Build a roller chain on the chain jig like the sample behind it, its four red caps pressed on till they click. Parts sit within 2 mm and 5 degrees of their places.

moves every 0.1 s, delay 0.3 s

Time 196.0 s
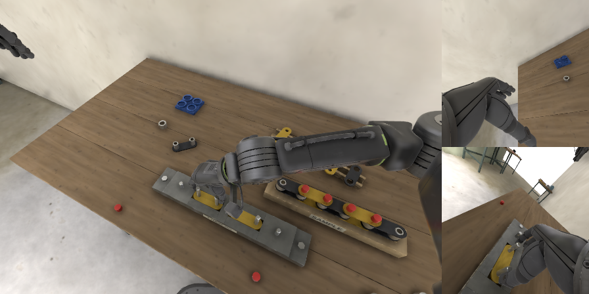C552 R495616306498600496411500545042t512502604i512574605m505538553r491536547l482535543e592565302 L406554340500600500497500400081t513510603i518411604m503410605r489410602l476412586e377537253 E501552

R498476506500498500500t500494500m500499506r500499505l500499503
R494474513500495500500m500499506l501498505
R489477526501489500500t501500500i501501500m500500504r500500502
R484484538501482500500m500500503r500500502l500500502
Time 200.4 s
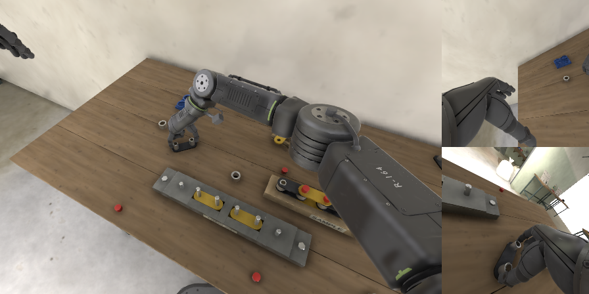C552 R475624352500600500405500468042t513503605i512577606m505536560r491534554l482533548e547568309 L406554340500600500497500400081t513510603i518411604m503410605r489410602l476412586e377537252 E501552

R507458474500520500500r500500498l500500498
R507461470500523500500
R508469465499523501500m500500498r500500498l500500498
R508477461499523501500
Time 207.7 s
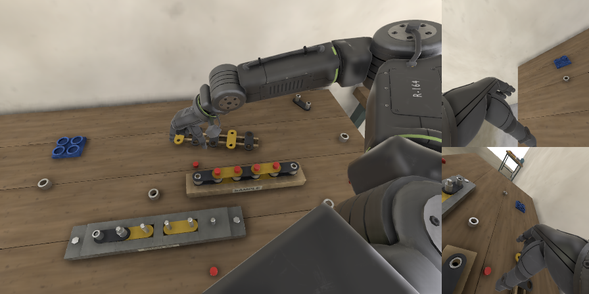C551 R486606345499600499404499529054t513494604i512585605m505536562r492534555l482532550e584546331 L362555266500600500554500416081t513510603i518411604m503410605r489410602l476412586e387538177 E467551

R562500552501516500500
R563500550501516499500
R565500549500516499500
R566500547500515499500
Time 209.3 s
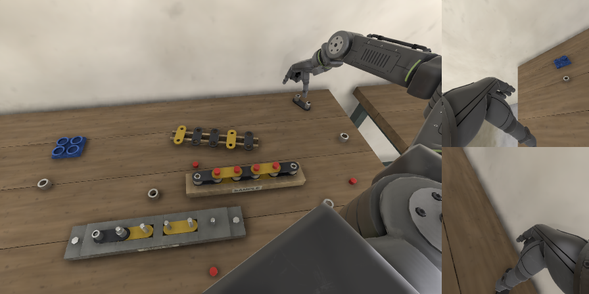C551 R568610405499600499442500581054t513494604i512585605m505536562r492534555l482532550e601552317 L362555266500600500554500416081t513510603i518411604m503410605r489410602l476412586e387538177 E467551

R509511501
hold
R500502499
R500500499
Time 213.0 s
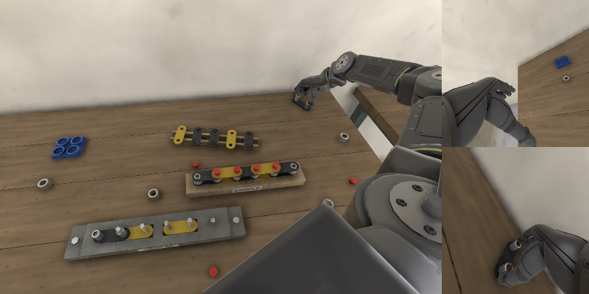C551 R579626407500600500444500583042t513503605i512578605m505536561r492534554l482533549e598556320 L362555266500600500554500416081t513510603i518411604m503410605r489410602l476412586e386538177 E467551

R500468499m500500497r500500498l500500498
R500456499
R500447498t501510500m500500498r500500498l500500498
R500447498
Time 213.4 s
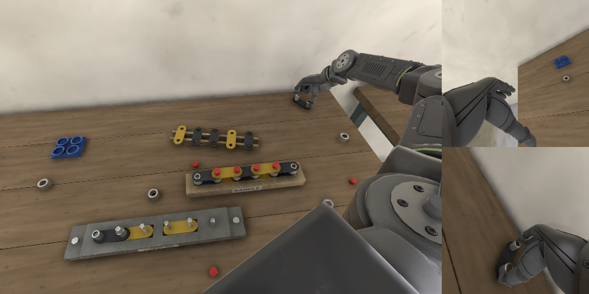C551 R579622407500600500444500583041t512503605i513578606m505536557r492534551l483533546e599554319 L362555266500600500554500416081t513510603i518411604m503410605r489410602l476412586e386538177 E467551

R500456499m500501498r500500498l500501498
R500469499
R500482499
Ri500489500r499501499l500501500
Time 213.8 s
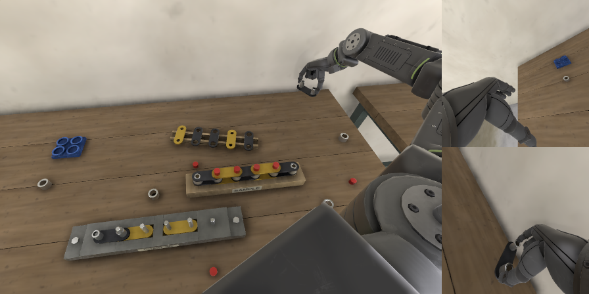C551 R579605407500600500444500583041t513503605i513577606m505536554r492534549l482533544e602551316 L362555266500600500554500416081t513510603i518411604m503410605r489410602l476412586e386538177 E467551

hold
hold
hold
B499500499
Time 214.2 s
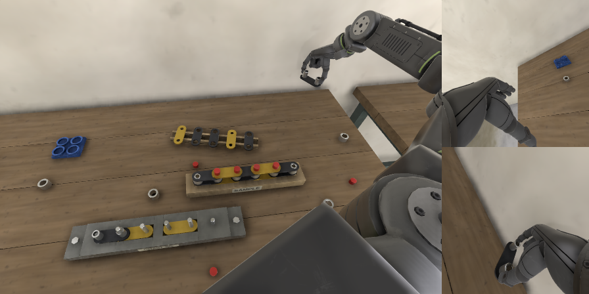C551 R579600407500600500444500583042t513503605i513577606m505537553r492535548l482534543e602551316 L362555266500600500554500416081t513510603i518411604m503410605r489410602l476412586e386538177 E467551

Rt501511500i500490501r500501499l500501499 B492503492
B479507479
B465513465
B453517454
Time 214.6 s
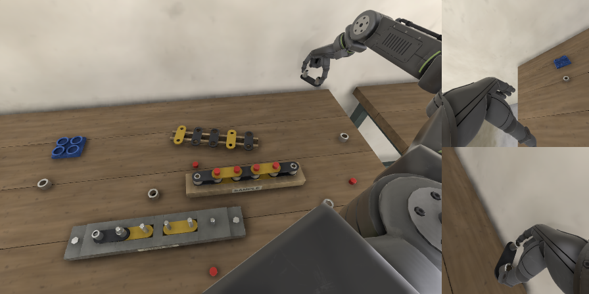C551 R579600407500600500444500583042t513503605i513577605m505537553r491535548l482535543e603551314 L362555266500600500554500416081t513510603i518411604m503410605r489410602l476412586e387538177 E467551

R502496494 B447520448
B446520446
B451519450
B459515458
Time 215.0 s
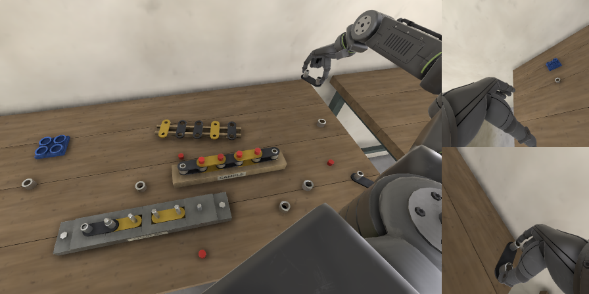C551 R579599406500600500444500583042t513503605i512577606m505537553r491536547l482535542e605551309 L362555265500600500554500416081t513510603i518411604m503410605r489410602l476412586e387538175 E467551

B471511471
B486505486
hold
hold
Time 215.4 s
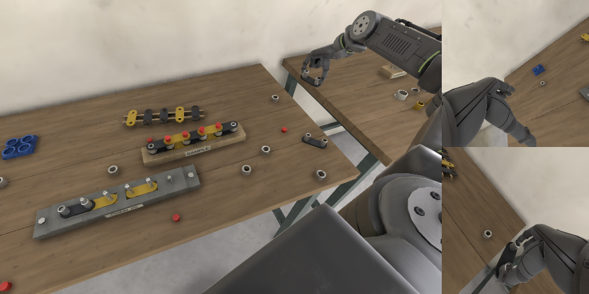C551 R579599408500600500444500583042t513503605i512577606m505537553r491536547l482535542e602551315 L361555267500600500554500416081t513510603i518411604m503410605r489410602l476412586e386538178 E467551

hold
hold
hold
hold
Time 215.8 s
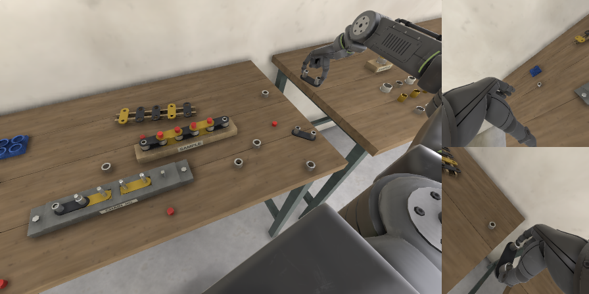C551 R579600407500600500444500583042t513503605i512577606m505537553r491536547l482535542e602551315 L361556266500600500554500416081t513510603i518411604m503410605r489410602l476412586e387538177 E467551

hold
hold
R492498494
R482496486500499500500
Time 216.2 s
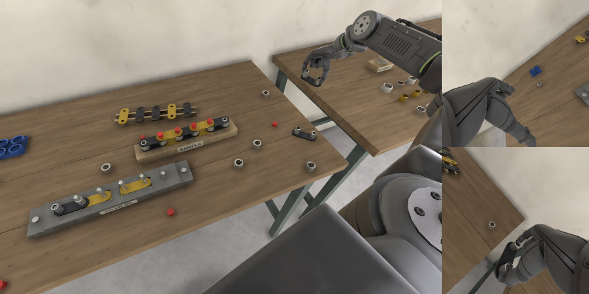C551 R579600407500600500444500583042t513503605i512577606m505537553r491536547l482535542e602551316 L362555266500600500554500416081t513510603i518411604m503410605r489410602l476412586e386538178 E467551

R466493475500496500500
R452492467500492500500
R440493461500487500500t499510500
R434494457500483500500
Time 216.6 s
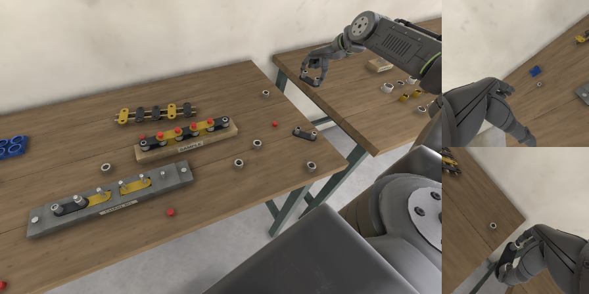C551 R577599405500600500444500583042t513503605i512577606m505537553r491536547l482535542e603551314 L362555266500600500554500416081t513510603i518411604m503410605r489410602l476412586e386538177 E467551

R431497454500480501500
R430497453499479501500
R430498453499478501500
R431499453499478500500
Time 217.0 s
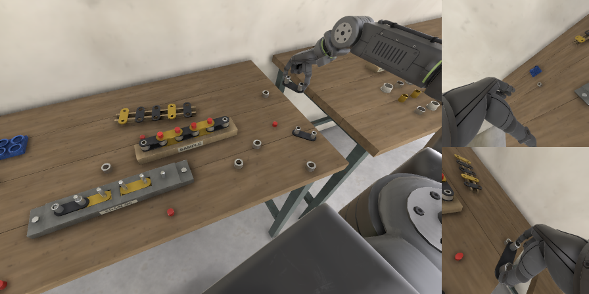C551 R556597392501600500432500573042t512503605i512577606m505537553r491536547l482535542e607551310 L362555266500600500554500416081t513510603i518411604m503410605r489410602l476412586e387538177 E467551

R431499454499478501500
R430500453499478501500
R430499453499478501500e476498526 Le500501500
R430499454500478500500e471496529
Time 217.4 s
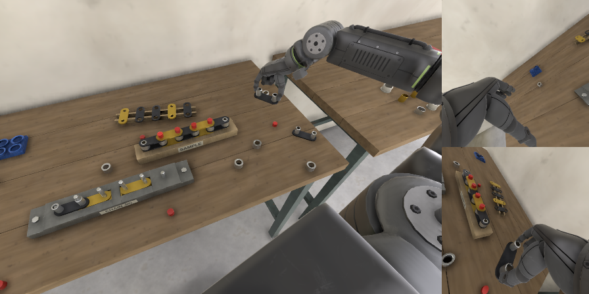C551 R532597377501600501416500554042t512503605i512577606m505537553r491536547l482535542e604551314 L362555266500600500554500416081t513510603i518411604m503410605r489410602l476412586e387538177 E467551

R431499454500478500500
R431499454500478500500t502510500
R431499453499479501500
R431499453499479501500e447497532 Le500499501
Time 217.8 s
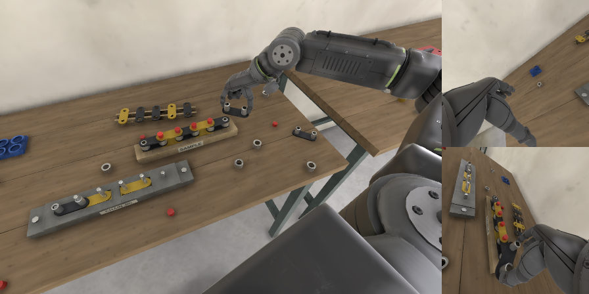C551 R508597361500600500405500530042t512503605i512577606m505537553r491536547l482535542e595550323 L362555266500600500554500416081t513510603i518411604m503410605r489410602l476412586e387538177 E467551

R431500453500479501500e442496530
R431499454500478501500
R431500454500478501500
R431501455500479500500
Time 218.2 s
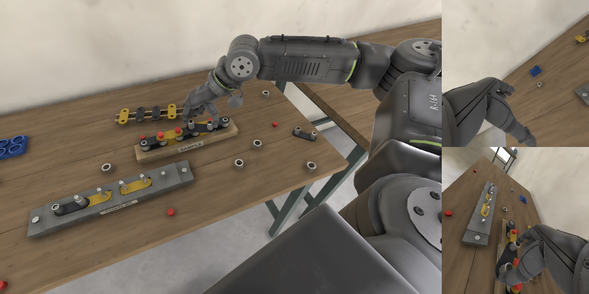C551 R484597345501600500400501506042t513503605i512577606m505537553r491536547l482535542e578549334 L362556266500600500554500416081t513510603i518411604m503410605r489410602l476412586e387538177 E467551

R433505456500480501500e426504512
R437509457500481501500t499511500e427505506
R443514462500485501500e433507500
R451518467500489501500
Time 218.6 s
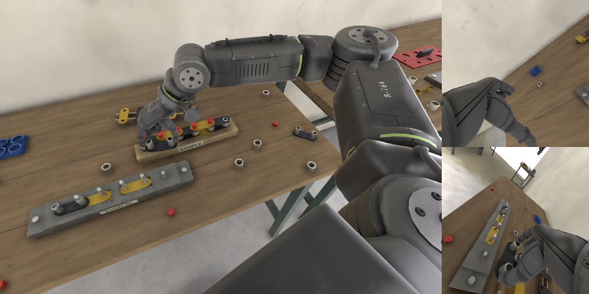C551 R463597332501600500401501483042t513503605i512577606m505537553r491536547l482535542e560549340 L362555266500600500554500416081t513510603i518411604m503410605r489410602l476412586e387538177 E467551

R461520474500493501500
R472519480
R483515488
R492511494
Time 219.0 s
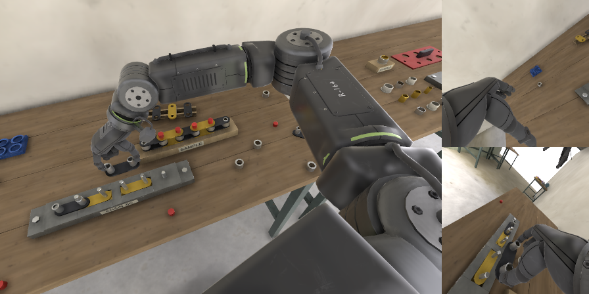C551 R441603318501600500407501464042t512503604i512577606m505537553r491536547l482535542e533552340 L362555266500600500554500416081t513510603i518411604m503410605r489410602l476412586e387538177 E467551

R498506498
hold
Rt502510500
hold
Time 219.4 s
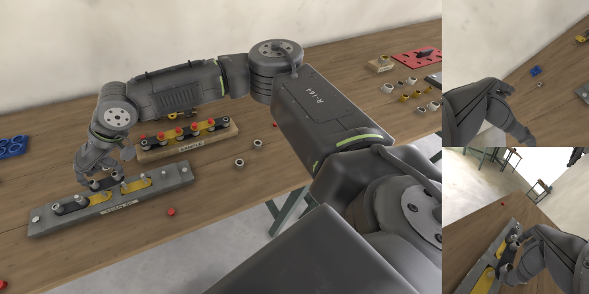C551 R435608314500600500408500462042t512503604i512577606m505537553r491536547l482535542e528555339 L362555266500600500554500416081t513510603i518411604m503410605r489410602l476412586e387538177 E467551

hold
hold
hold
R503499500
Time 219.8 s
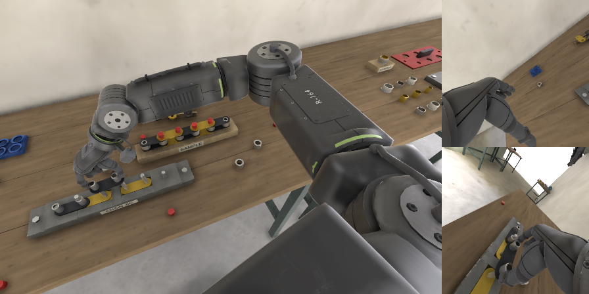C551 R435609313500600500408500462042t513503605i512577606m505537553r491536547l482535542e528555339 L362555266500600500554500416081t513510603i518411604m503410605r489410602l476412586e387538177 E467551

hold
hold
Rt499510500
hold
hold
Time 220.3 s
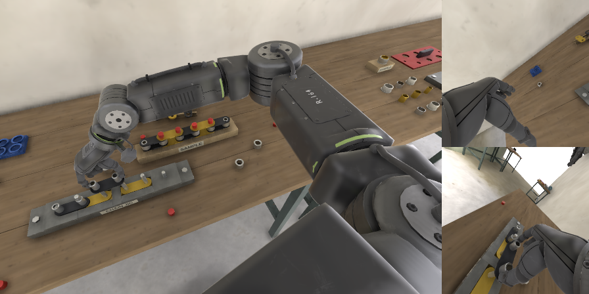C551 R435609314500600500408500462042t513503605i512577606m505537553r491536547l482535542e528555339 L362555266500600500554500416081t513510603i518411604m503410605r489410602l476412586e387538177 E467551

hold
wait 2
R502500500498502500500
R503500501496505499500
R503503501496505499500
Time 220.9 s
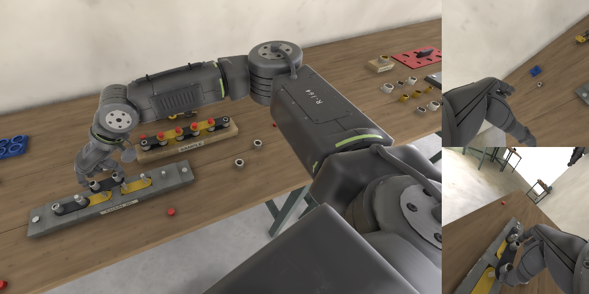C551 R435609314500600500408500462042t512503604i512577606m505537553r491536547l482535542e529555339 L362555266500600500554500416081t513510603i518411604m503410605r489410602l476412586e387538177 E467551

R503506500
R502511500t502510500
R502515500
R501518500
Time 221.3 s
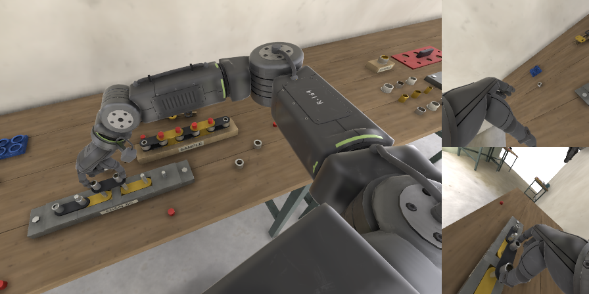C551 R436610314501600496406500466042t512503604i512577606m505537553r491536547l482535542e529556339 L362555266500600500554500416081t513510603i518411604m503410605r489410602l476412586e387538177 E467551

R501519499e496508498
R501517500
R502514499t500511500
R502509499
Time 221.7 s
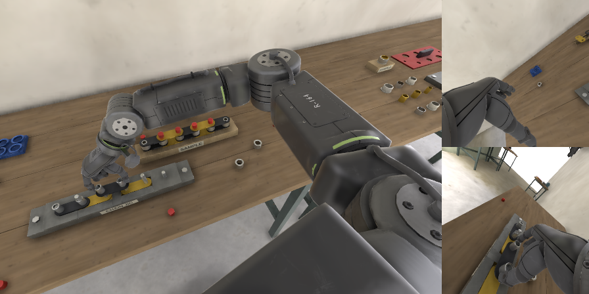C551 R436615314501600496406500466042t513503605i512577606m505537553r491536547l482535542e529559339 L362555266500600500554500416081t513510603i518411604m503410605r489410602l476412586e387538177 E467551

hold
hold
hold
R501501500t500505500i501495500
